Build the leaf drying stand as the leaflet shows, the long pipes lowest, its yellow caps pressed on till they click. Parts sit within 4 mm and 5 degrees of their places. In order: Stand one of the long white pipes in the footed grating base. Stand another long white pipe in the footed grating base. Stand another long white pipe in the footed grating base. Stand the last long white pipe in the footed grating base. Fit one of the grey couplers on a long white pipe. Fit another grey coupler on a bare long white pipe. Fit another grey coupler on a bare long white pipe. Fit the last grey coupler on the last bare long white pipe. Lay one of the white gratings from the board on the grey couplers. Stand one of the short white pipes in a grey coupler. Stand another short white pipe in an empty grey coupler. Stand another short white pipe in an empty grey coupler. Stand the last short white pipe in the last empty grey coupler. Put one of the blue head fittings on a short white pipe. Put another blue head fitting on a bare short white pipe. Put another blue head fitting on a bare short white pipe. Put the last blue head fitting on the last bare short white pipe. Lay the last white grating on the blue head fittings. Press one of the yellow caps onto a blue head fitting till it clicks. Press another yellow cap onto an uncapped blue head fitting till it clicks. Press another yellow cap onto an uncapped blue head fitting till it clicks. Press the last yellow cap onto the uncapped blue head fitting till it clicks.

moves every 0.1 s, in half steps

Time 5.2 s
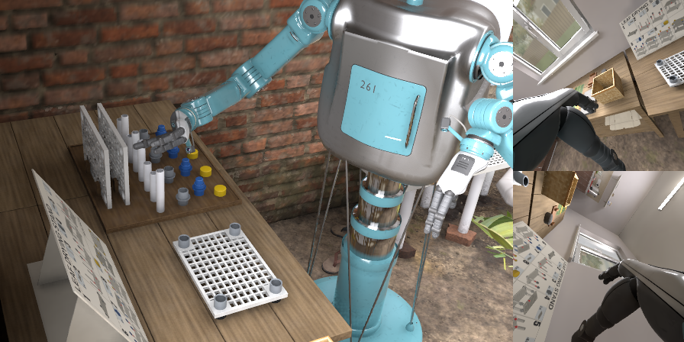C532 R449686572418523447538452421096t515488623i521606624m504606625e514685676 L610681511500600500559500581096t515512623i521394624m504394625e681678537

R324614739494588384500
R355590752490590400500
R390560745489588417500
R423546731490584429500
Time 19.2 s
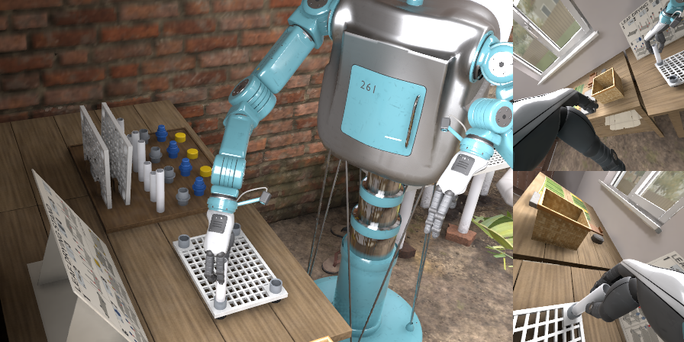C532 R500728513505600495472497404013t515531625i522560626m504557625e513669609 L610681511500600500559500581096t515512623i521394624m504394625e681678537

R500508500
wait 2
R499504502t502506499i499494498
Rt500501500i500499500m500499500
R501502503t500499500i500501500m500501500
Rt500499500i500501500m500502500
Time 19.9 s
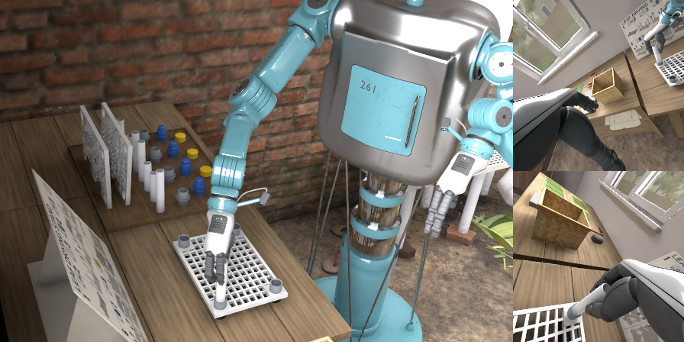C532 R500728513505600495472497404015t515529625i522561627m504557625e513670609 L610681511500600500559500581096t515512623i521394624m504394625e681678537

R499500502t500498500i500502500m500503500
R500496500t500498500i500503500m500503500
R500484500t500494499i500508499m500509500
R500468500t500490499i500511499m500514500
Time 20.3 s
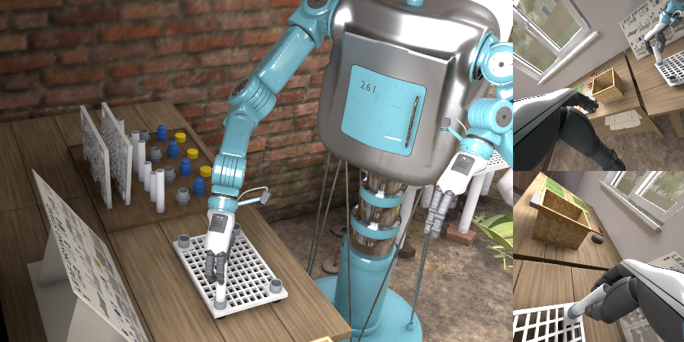C532 R500727513505600495472497404022t515526625i522565626m504562625e513670610 L610681511500600500559500581096t515512623i521394624m504394625e681678537

R498446499t500492500m500513501
R498430504500502500500t500496500i499505500
R488430523500506500500
R476440549502512501500
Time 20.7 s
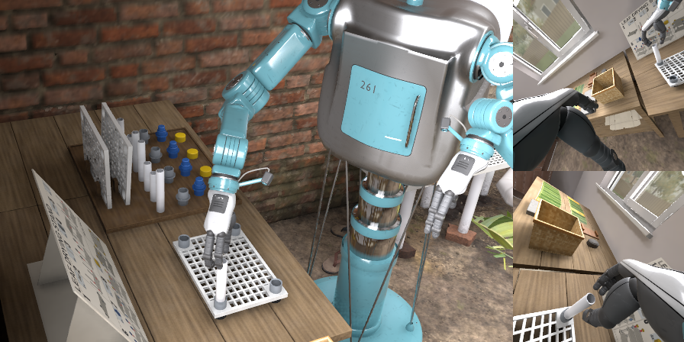C532 R499714515505600495470496405040t515519624i521574626m504574626e508668613 L610681511500600500559500581096t515512623i521394624m504394625e681678537

R460450580503518499500
R450456603503522499500e444502593
R444466615503526499500
R444474619503528499500
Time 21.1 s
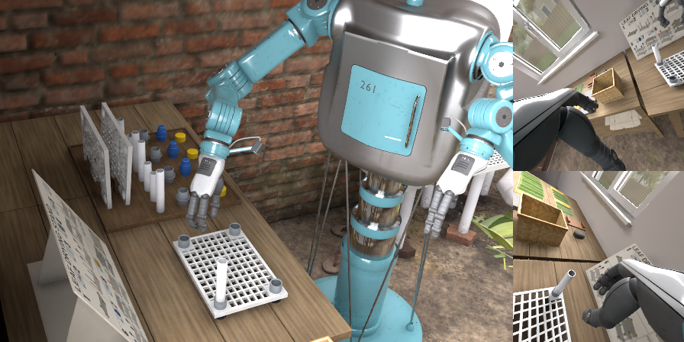C532 R489705535504600495455497411040t515519624i521574626m504574626e497668631 L610681511500600500559500581096t515512623i521394624m504394625e681678537

R443480621503530499500
R441482620503532499500
R441486620503534499500
R441490620504536500500
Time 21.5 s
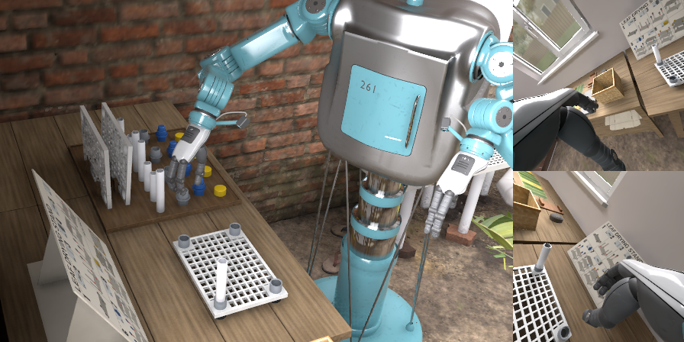C532 R477701560503600495436498423040t515519624i521574626m504574626e492667654 L610681511500600500559500581096t515512623i521394624m504394625e681678537

R441496620504536500500
R440500622503536499500e490452601
R440504622503538499500e493440598
R441504620504538500500
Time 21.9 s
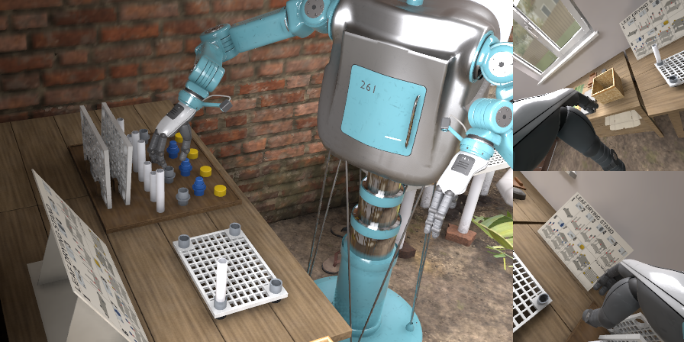C532 R465700586501600496418499443040t515519624i521574626m504574626e490657675 L610681511500600500559500581096t515512623i521394624m504394625e681678537

R442508619504536500500
R441512620503534499500
R441516620503534499500
R442518619503534499500
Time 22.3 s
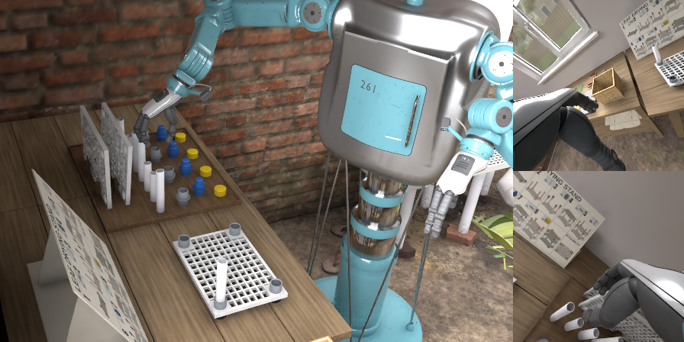C532 R453703612501600498406500466040t515519624i521574626m504574626e491637692 L610681511500600500559500581096t515512623i521394624m504394625e681678537

R443520617502532501500
R442524619502530501500
R442528619503528499500
R444534615503526499500
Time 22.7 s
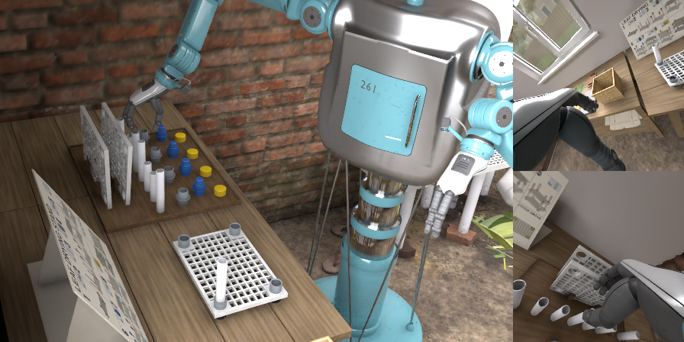C532 R441708637501600499401501488040t515519624i521574626m504574626e491615693 L610681511500600500559500581096t515512623i521394624m504394625e681678537

R451540601502522501500
R459544582502518501500
R475542552502510501500
R489532526502504501500
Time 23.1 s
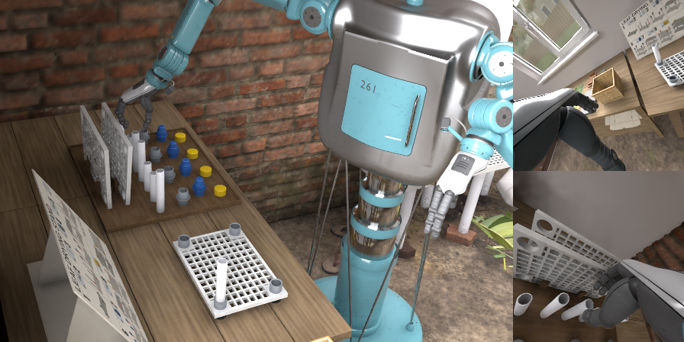C532 R433717655501600499400501500040t515519624i521574626m504574626e492617694 L610681511500600500559500581096t515512623i521394624m504394625e681678537

R495518509
R499506502
hold
hold
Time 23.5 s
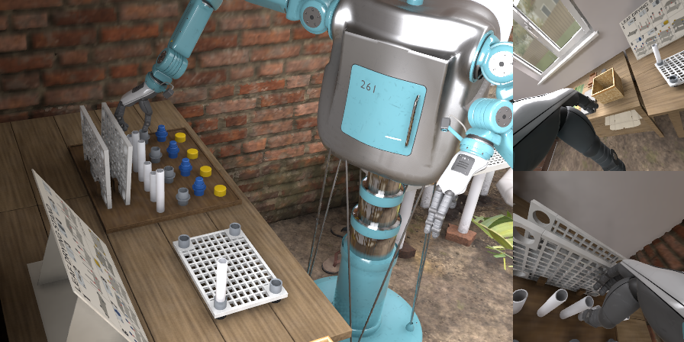C532 R432719656500600500400500501040t515519624i521574626m504574626e491619694 L610681511500600500559500581096t515512623i521394624m504394625e681678537

R501514498t500505500i500494500m500494500
R501530498
R500550500t500505500i500494500m500494500
R500560500t500504500i500494500m500494500
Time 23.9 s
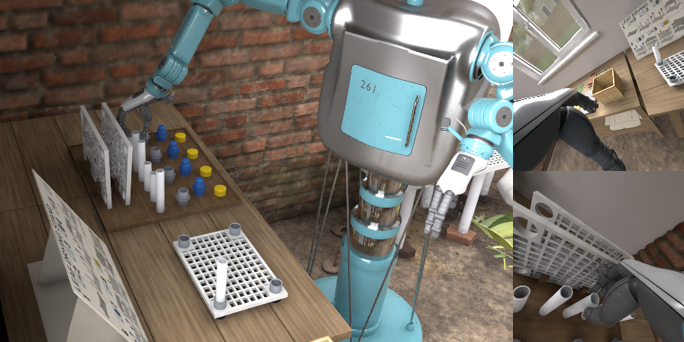C532 R432725656500600500400500501030t515524624i521568626m504569626e491625694 L610681511500600500559500581096t515512623i521394624m504394625e681678537

R501554498t500504500i500494500m500494500
R501536498t500504500i500494500m500494500
R500518500t500504500i500494500m500494500
Rt500504500i500494500m500494500
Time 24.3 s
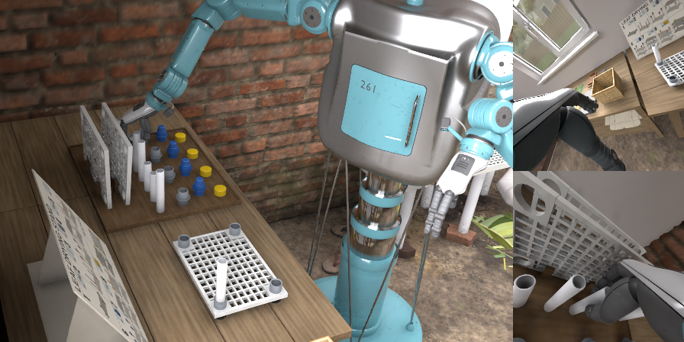C532 R432733655500600500400500501018t515528624i521561626m504561626e492634695 L610681511500600500559500581096t515512623i521394624m504394625e681678537

R500502500t500499500i500498500m500494500
Ri500499499m500494499
Rm500494499
Rt500505499i500496499m500499499
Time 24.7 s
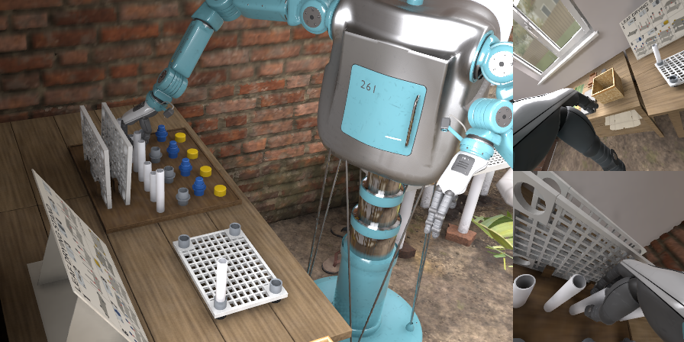C532 R432733655500600500400500501016t515526625i521560625m504555626e492635694 L610681511500600500559500581096t515512623i521394624m504394625e681678537

R500500500t501511498i500493499
Rt500508498i500495499
hold
Ri499494498m501498499e503508506
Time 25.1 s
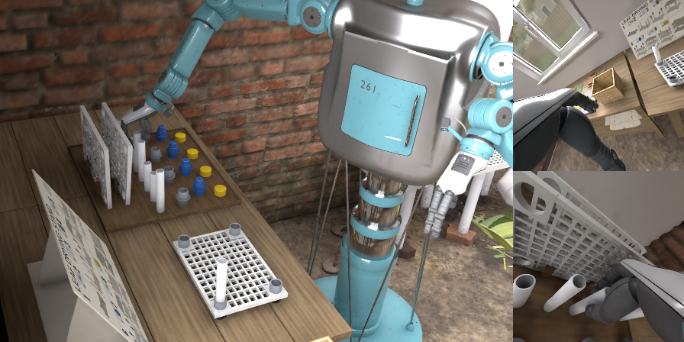C532 R432733655500600500400500501014t515528624i521559626m504556625e492635694 L610681511500600500559500581096t515512623i521394624m504394625e681678537

Rt501507499
Re510514512
Re513522514
Re519532519
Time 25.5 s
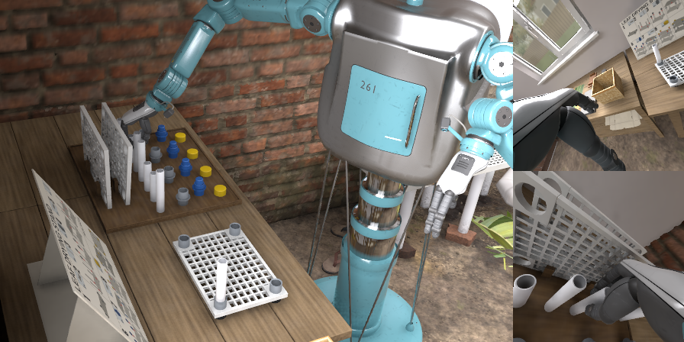C532 R432733655500600500400500501014t515528625i521559626m504556625e494638697 L610681511500600500559500581096t515512623i521394624m504394625e681678537

Re526542523
Rt501508498e533552524
Ri500494498e535562519
Re540568514
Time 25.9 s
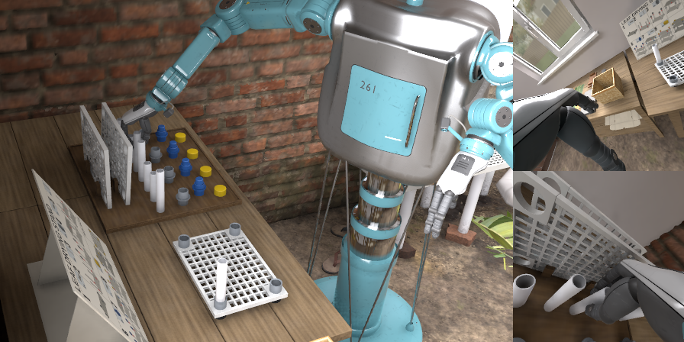C532 R432733656501600500400501501014t515528624i521559626m504556625e500648701 L610681511500600500559500581096t515512623i521394624m504394625e681678537

Re544574507
Re543572500
Re543574491
Re543576482
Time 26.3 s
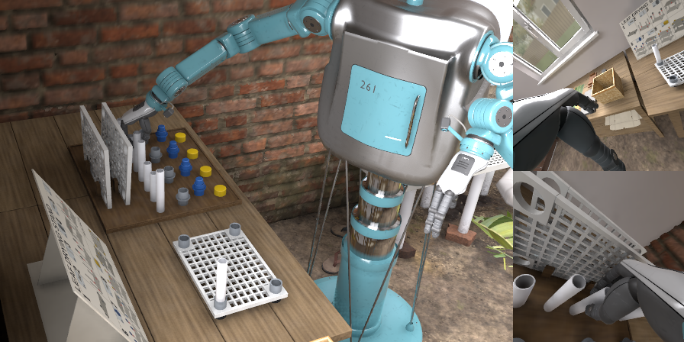C532 R432733656500600500400500501014t515528624i521558626m505556625e510663701 L610681511500600500559500581096t515512623i521394624m504394625e681678537

Re544574473
Re541570465
Re531554467
Rt502509498i499493498
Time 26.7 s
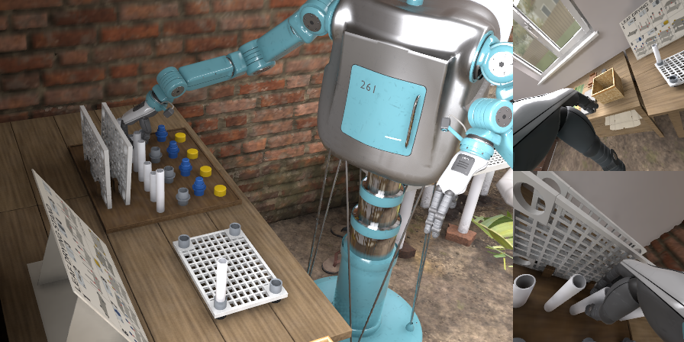C532 R432733655500600500400500501014t515528624i521558626m505556625e518677695 L610681511500600500559500581096t515512623i521394624m504394625e681678537

hold
hold
R500488500
R501470498
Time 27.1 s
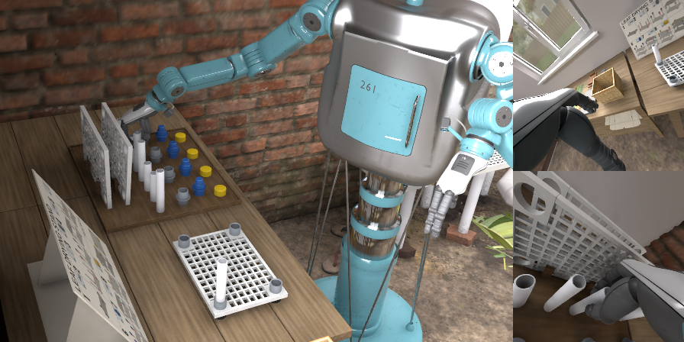C532 R432732655500600500400500501014t515528624i521559626m505556625e518677695 L610681511500600500559500581096t515512623i521394624m504394625e681678537

R500440500500498500500
R501416498501494498500
R506392494501488498500
R514380487501482498500
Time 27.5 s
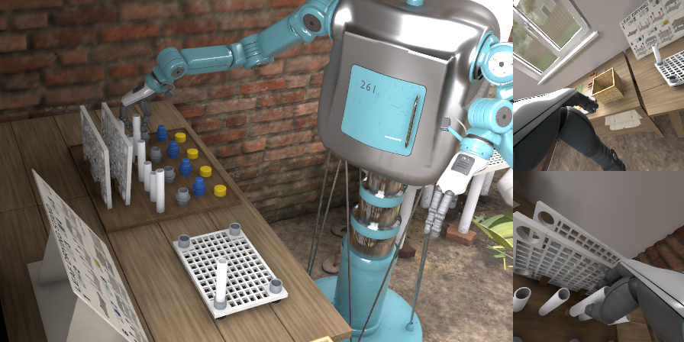C532 R433716655500600500400500496014t515528624i521559626m505556625e516672699 L610681511500600500559500581096t515512623i521394624m504394625e681678537

R525380475500478500500i500492497m500499500
R538388459500476500500
R557412440501474498500
R571436422501472498500e479476500
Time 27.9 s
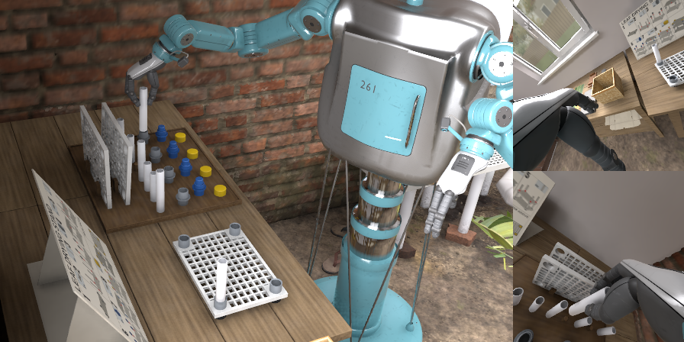C532 R441693646500600501402500479014t515528624i521558626m504556626e513666702 L610681511500600500559500581096t515512623i521394624m504394625e681678537

R580464409501470498500
R585486404499470497500
R585498400499468497500
R582506396499468497500
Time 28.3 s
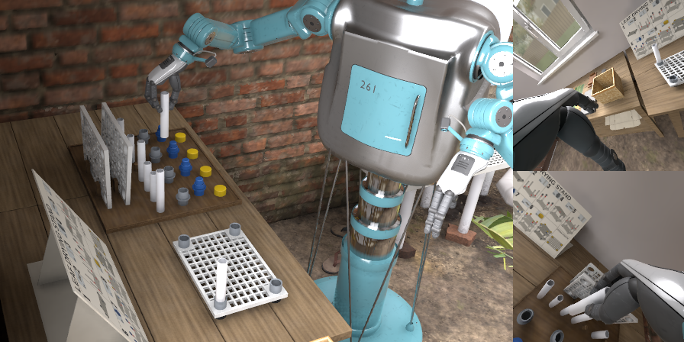C532 R458688627500600501409501458014t515528624i521558626m504556626e508662700 L610681511500600500559500581096t515512623i521394624m504394625e681678537

R580508395501466498500
R579510394499466497500
R576512395499466497500
R576516395499466497500
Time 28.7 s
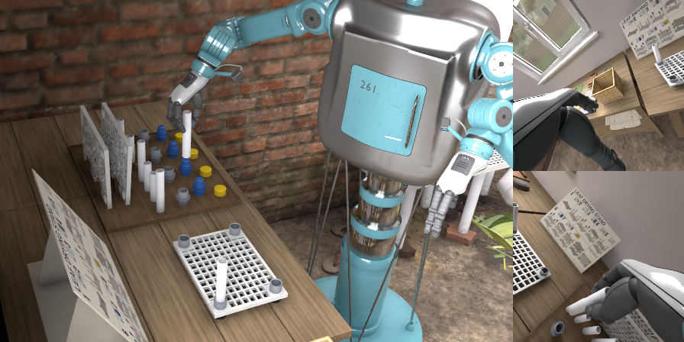C532 R474690605501600503422503438014t515528624i521558626m504556626e497658690 L610681511500600500559500581096t515512623i521394624m504394625e681678537

R577516394499466497500
R578516392499464497500
R578518392498466499500
R579518394498466499500
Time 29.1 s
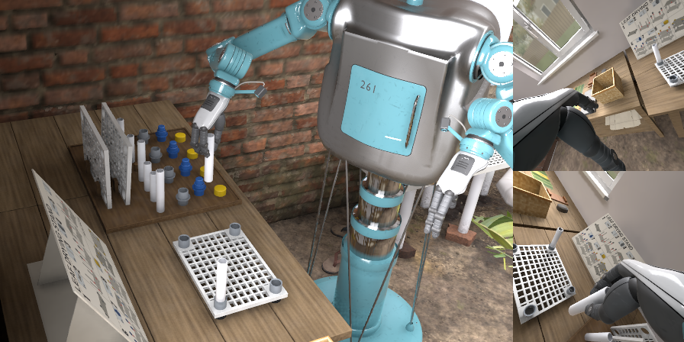C532 R490694582501600504440504420014t515528624i521558626m504556626e495669669 L610681511500600500559500581096t515512623i521394624m504394625e681678537

R578520396498466499500
R578520396498468499500
R578522399499470497500
R578524399499470497500
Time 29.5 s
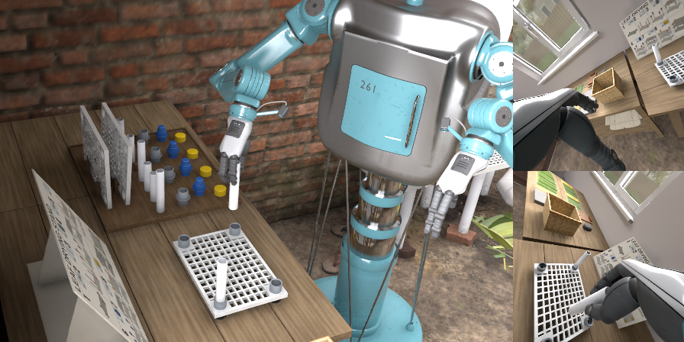C532 R506698560501600504460504408014t515528624i521558626m504556626e500676647 L610681511500600500559500581096t515512623i521394624m504394625e681678537

R577530401498472499500
R577534402498474499500
R575544406498476499500
R572554411498478499500
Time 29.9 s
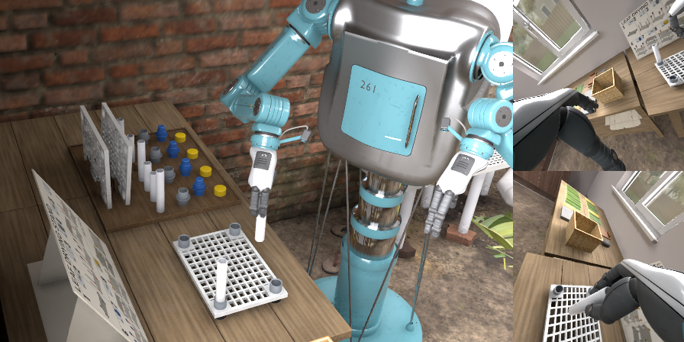C532 R523706539501600505479505402014t515528624i521558626m504556626e509679628 L610681511500600500559500581096t515512623i521394624m504394625e681678537

R558564429498482499500
R541566449498486499500
R521556473498492499500
R508540489
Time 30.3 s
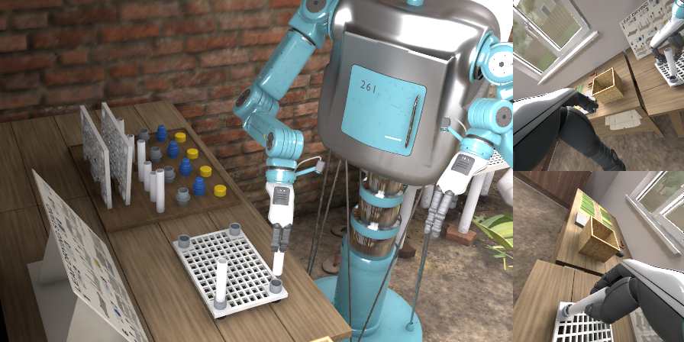C532 R532718527501600505490505401014t515528624i521558626m504556626e517680619 L610681511500600500559500581096t515512623i521394624m504394625e681678537

R501522498
Rt503507498i500495498
hold
hold
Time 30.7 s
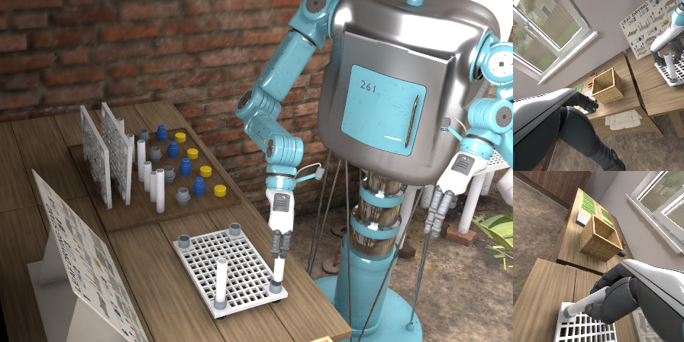C532 R532721527501600504490504401014t516528624i522559626m504556626e517681619 L610681511500600500559500581096t515512623i521394624m504394625e681678537

Rt501507499i499494498
R500502500497500501500
R497506501495500502500
R497508501495500502500
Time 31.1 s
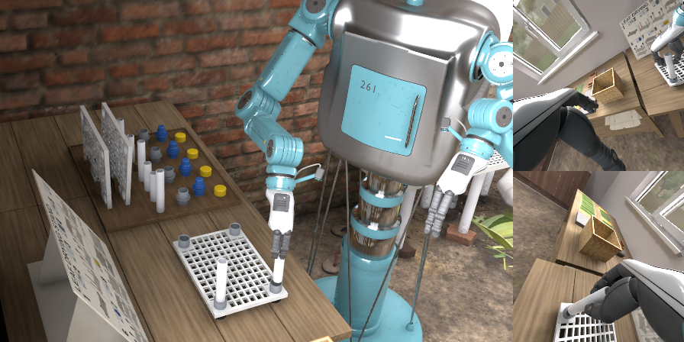C532 R532721527500600502490502401014t516528625i521559626m504556626e517682620 L610681511500600500559500581096t515512623i521394624m504394625e681678537

R499510502
R500512500499500502500
R500514500
R500512500
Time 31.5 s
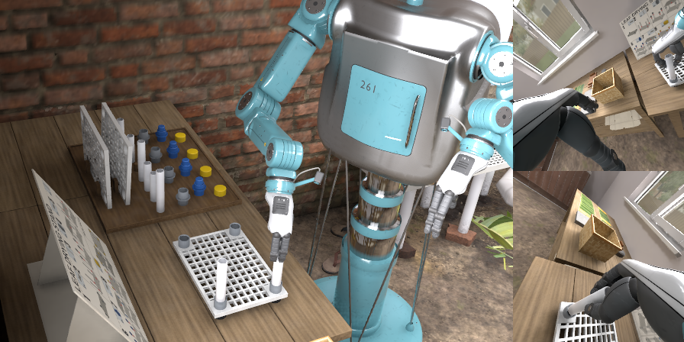C532 R532724527499600501489501401014t516528625i521559626m504556626e518683621 L610681511500600500559500581096t515512623i521394624m504394625e681678537

R500510500
R500510500
R500512500
R500512500
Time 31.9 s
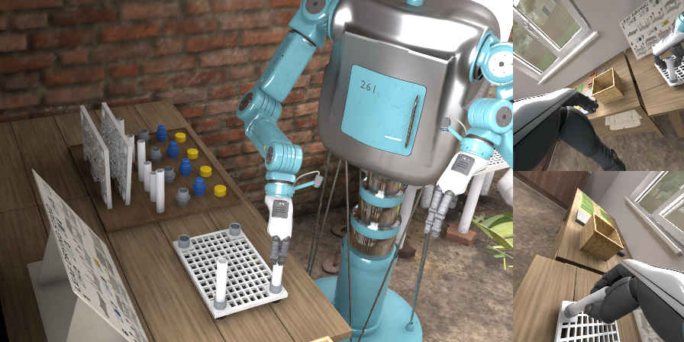C532 R532726527499600501490501401014t516528625i521559626m504556626e518683622 L610681511500600500559500581096t515512623i521394624m504394625e681678537

R500512500t500506498
R500512500
R502512501
R500508500
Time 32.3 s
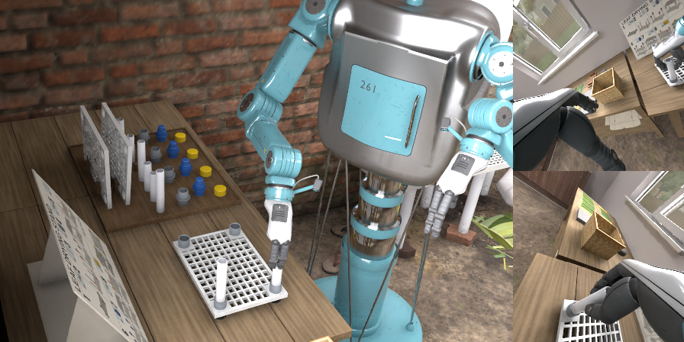C532 R532729527499600501490501401014t516528624i521559626m504556626e519684622 L610681511500600500559500581096t515512623i521394624m504394625e681678537

R500504500
hold
Rt500508499i500493498
hold
Rt501507499i499494499
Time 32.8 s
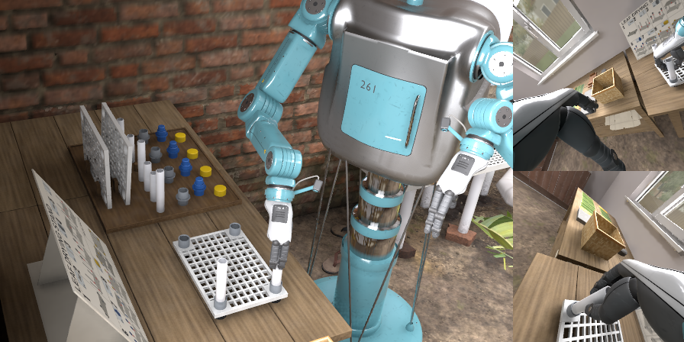C532 R532729527499600501490501401014t515528624i522558626m504556626e519684622 L610681511500600500559500581096t515512623i521394624m504394625e681678537

Rt500502499i499498499
R500502500t500499500i500501500m500501500
Rt500499500i500502500m500502500
R500500500t501498500i500502500m500503500
R500498500t501497500i500503500m500503500
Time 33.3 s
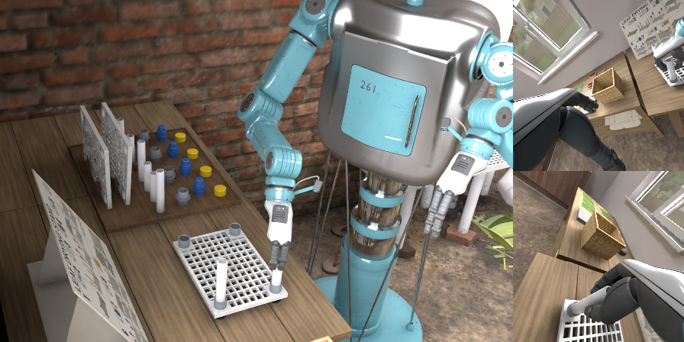C532 R532729527499600501490501401019t516526624i521561626m504558626e519684622 L610681511500600500559500581096t515512623i521394624m504394625e681678537

R500494500t500495500i500507500m500507500
R498482499t500490500i500512500m500514500
R498470499t500492500i500511500m500514500
R500448500t500497500
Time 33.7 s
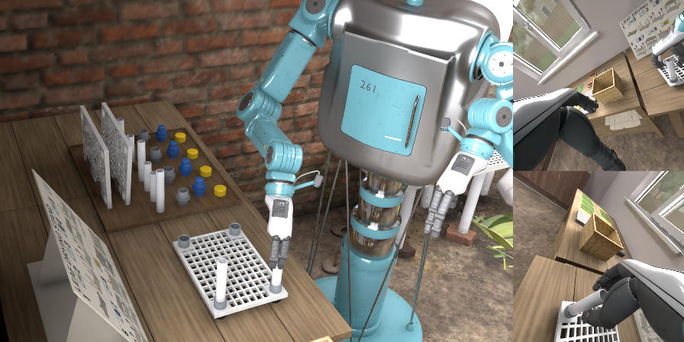C532 R532724527499600501489501401040t516517624i521573626m504572626e518683622 L610681511500600500559500581096t515512623i521394624m504394625e681678537

R498432504t500501500
R487430516500504500500
R472440532500510500500
R451448558500518500500e458492541
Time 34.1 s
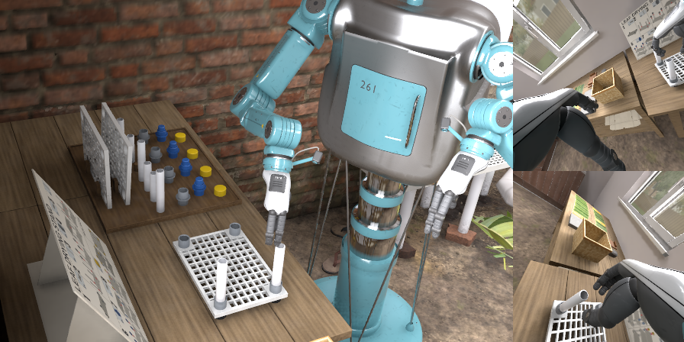C532 R528710532499600500485500401041t516519624i521574626m504574626e514681623 L610681511500600500559500581096t515512623i521394624m504394625e681678537

R436456579503524499500
R425464591503528499500
R420470596500530500500
R418476599500534500500
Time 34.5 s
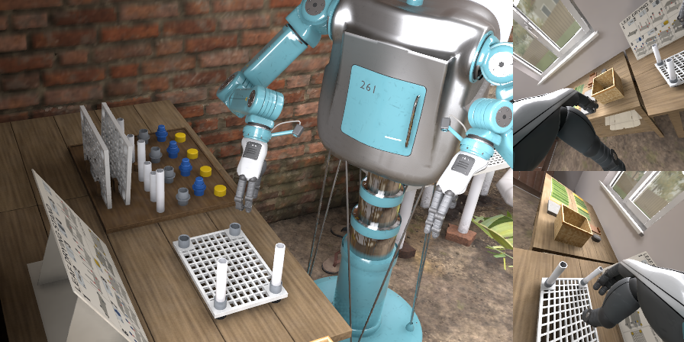C532 R512703551499600500464500407041t516519624i521574626m504574626e505680638 L610681511500600500559500581096t515512623i521394624m504394625e681678537

R418482599503536499500
R418486599503536499500
R416490598500538500500
R417494601500538500500
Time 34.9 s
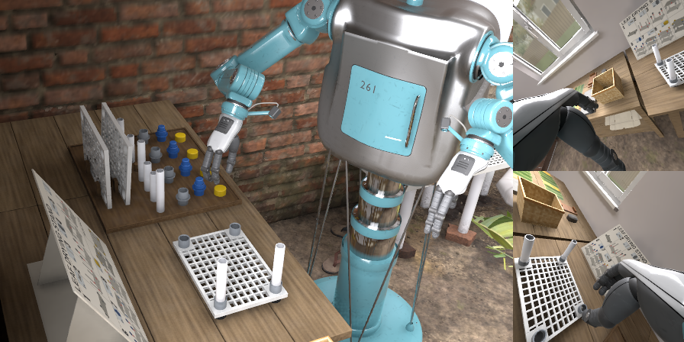C532 R495700573500600500441500420041t516519624i521574626m504574626e500677658 L610681511500600500559500581096t515512623i521394624m504394625e681678537

R417498601502540501500
R416502598502540501500e489456594
R416506598502540501500
R418510599500538500500
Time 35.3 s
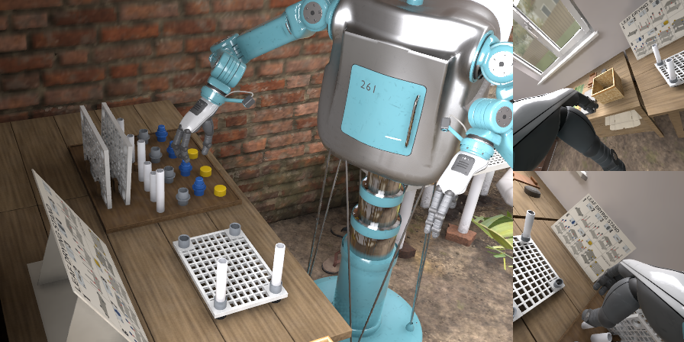C532 R477700594500600500420500440041t516519624i521574626m504574626e498668679 L610681511500600500559500581096t515512623i521394624m504394625e681678537

R418514599500538500500
R419516597502538501500
R419518597502536501500
R419522597500534500500
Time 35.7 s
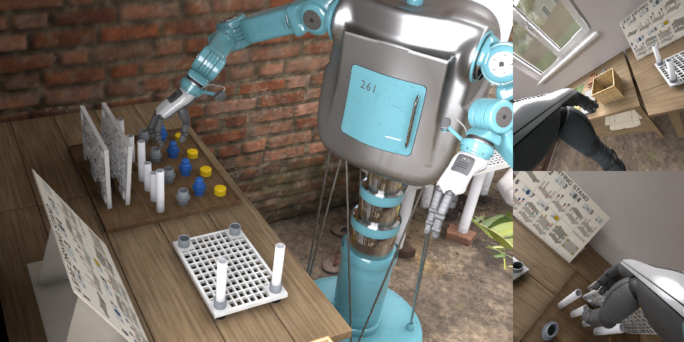C532 R460704615501600500407501463041t516519624i521574626m504574626e500658694 L610681511500600500559500581096t515512623i521394624m504394625e681678537

R419526597500532500500
R419532597502530501500
R424536593502528501500
R435542581502524501500
